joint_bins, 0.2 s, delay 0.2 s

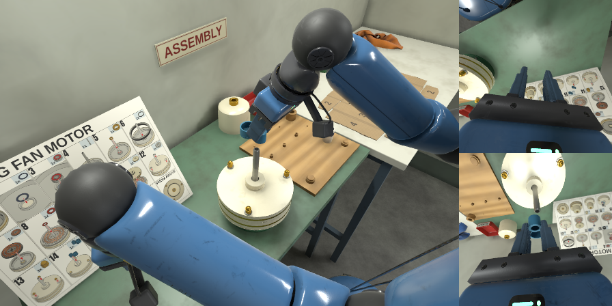R joints -42 11 117 -17 -109 33, 454 40 268, 42 0 -91, -2 100 0, 24. L joints 23 3 112 7 -111 -50, 440 340 176, 13 -7 -99, 50 87 0, 34. Torso joints 788. Base. Camera 198 372 618, 51 -49 -71, -72 -70 -3

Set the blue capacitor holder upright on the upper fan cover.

127 128 127 128 129 129 1 129 128 127 128 128 127 92 128 128 128 128
